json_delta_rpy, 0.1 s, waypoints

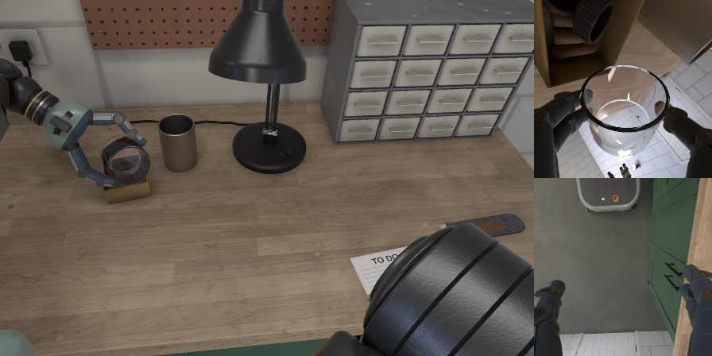R 474 95 1161, 0 0 -100, 0 100 0, 126, tips 0 -75 146, 12 74 147, -12 74 147. L 215 641 1009, 79 -31 -53, 61 48 63, 71, tips 0 46 146, 12 -42 146, -12 -44 146. Camera 387 38 1547, 11 70 -70, 99 -12 4

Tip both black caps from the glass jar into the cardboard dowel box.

{"right": {"position": {"x": 0.3, "y": 0.0, "z": -0.1}}, "left": {"position": {"x": -1.9, "y": 2.6, "z": 5.1}, "rotation": {"roll": -7.4, "pitch": -2.0, "yaw": 2.9}, "grip": 0.45, "thumb": {"thumb_x": 0.0, "thumb_y": -13.8, "thumb_z": -0.9}, "index": {"index_x": 0.0, "index_y": 11.2, "index_z": -0.9}, "middle": {"middle_x": 0.0, "middle_y": 12.3, "middle_z": -0.9}}}
